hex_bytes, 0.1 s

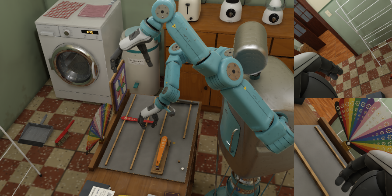R -38 1124 1149, -4 100 3, -100 -4 -4, 28, tips 15 25 124, 24 68 125, 6 68 126. L -72 589 892, 0 100 0, 99 0 12, 96, tips 15 12 123, 21 -106 124, 4 -106 125. Base. Camera 1225, -3 63 77, 100 4 0

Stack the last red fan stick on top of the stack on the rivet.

74E81F7FE81C81A676B5F800800800800800800800800800800800800800800800000800800800800800800800800800800800800
